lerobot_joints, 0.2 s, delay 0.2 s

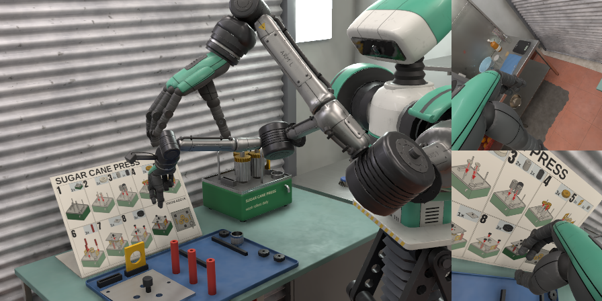R joints 45 45 -37 79 19 -101 90, 535 -446 174, 0 -1 -100, 18 -98 1, 22, tips 15 29 124, 24 65 125, 7 65 126, -10 40 66, -21 39 60. L joints 89 41 -44 95 62 -109 38, 504 207 526, 0 0 -100, -100 0 0, 96, tips 15 12 123, 21 -106 124, 4 -106 125, -13 -107 122, -28 -104 102. Torso joints 449. Base. Camera 607 1093 739, -17 -95 -26, -98 19 -4
{"right_j1.pos": 44.8, "right_j2.pos": 44.9, "right_j3.pos": -37.4, "right_j4.pos": 78.9, "right_j5.pos": 18.7, "right_j6.pos": -101.0, "right_j7.pos": 89.7, "right_grip.pos": 22, "right_thumb_x.pos": 14.7, "right_thumb_y.pos": 28.6, "right_thumb_z.pos": 124.4, "right_index_x.pos": 24.2, "right_index_y.pos": 65.1, "right_index_z.pos": 125.2, "right_middle_x.pos": 6.6, "right_middle_y.pos": 65.1, "right_middle_z.pos": 125.5, "right_ring_x.pos": -9.7, "right_ring_y.pos": 39.9, "right_ring_z.pos": 66.0, "right_little_x.pos": -21.1, "right_little_y.pos": 39.4, "right_little_z.pos": 59.8, "left_j1.pos": 88.6, "left_j2.pos": 41.1, "left_j3.pos": -44.3, "left_j4.pos": 95.5, "left_j5.pos": 62.4, "left_j6.pos": -108.6, "left_j7.pos": 38.4, "left_grip.pos": 100, "left_thumb_x.pos": 15.1, "left_thumb_y.pos": 12.0, "left_thumb_z.pos": 123.1, "left_index_x.pos": 21.1, "left_index_y.pos": -105.7, "left_index_z.pos": 124.2, "left_middle_x.pos": 4.0, "left_middle_y.pos": -106.2, "left_middle_z.pos": 125.3, "left_ring_x.pos": -12.5, "left_ring_y.pos": -106.9, "left_ring_z.pos": 121.5, "left_little_x.pos": -28.1, "left_little_y.pos": -104.4, "left_little_z.pos": 102.2, "t1.pos": 448.7, "forward.pos": 0.0, "left.pos": 0.0, "turn_left.pos": 0.0}

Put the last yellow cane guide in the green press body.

{"right_j1.pos": 50.1, "right_j2.pos": 33.3, "right_j3.pos": -43.4, "right_j4.pos": 67.7, "right_j5.pos": 15.0, "right_j6.pos": -90.1, "right_j7.pos": 81.5, "right_grip.pos": 24, "right_thumb_x.pos": 14.8, "right_thumb_y.pos": 28.5, "right_thumb_z.pos": 124.4, "right_index_x.pos": 23.2, "right_index_y.pos": 66.1, "right_index_z.pos": 125.2, "right_middle_x.pos": 6.6, "right_middle_y.pos": 65.9, "right_middle_z.pos": 125.5, "right_ring_x.pos": -9.7, "right_ring_y.pos": 39.9, "right_ring_z.pos": 66.0, "right_little_x.pos": -20.9, "right_little_y.pos": 39.5, "right_little_z.pos": 59.8, "left_j1.pos": 88.6, "left_j2.pos": 41.1, "left_j3.pos": -44.3, "left_j4.pos": 95.5, "left_j5.pos": 62.4, "left_j6.pos": -108.6, "left_j7.pos": 38.4, "left_grip.pos": 100, "left_thumb_x.pos": 15.1, "left_thumb_y.pos": 12.0, "left_thumb_z.pos": 123.1, "left_index_x.pos": 21.1, "left_index_y.pos": -105.7, "left_index_z.pos": 124.2, "left_middle_x.pos": 4.0, "left_middle_y.pos": -106.2, "left_middle_z.pos": 125.3, "left_ring_x.pos": -12.5, "left_ring_y.pos": -106.9, "left_ring_z.pos": 121.5, "left_little_x.pos": -28.1, "left_little_y.pos": -104.4, "left_little_z.pos": 102.2, "t1.pos": 448.7, "forward.pos": 0.0, "left.pos": 0.0, "turn_left.pos": 0.0}
